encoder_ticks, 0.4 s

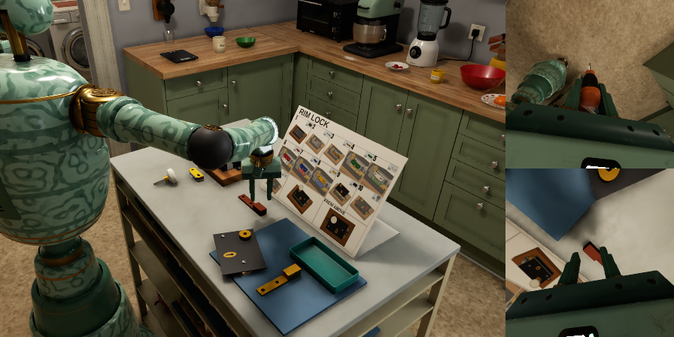R joints 91 103 -105 109 -121 86 -48, 284 -552 77, 0 -1 -100, -49 87 -1, 37. L joints -23 104 35 92 142 -117 144, 402 514 274, 0 -1 -100, 100 8 0, 28. Torso joints 389. Base. Camera -669 -955 797, 78 35 -52, 41 -91 0
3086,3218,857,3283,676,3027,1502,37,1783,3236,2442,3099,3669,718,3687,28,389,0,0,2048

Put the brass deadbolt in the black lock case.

3161,3299,831,3277,647,3093,1837,37,1783,3236,2442,3099,3669,718,3687,0,389,0,0,2048
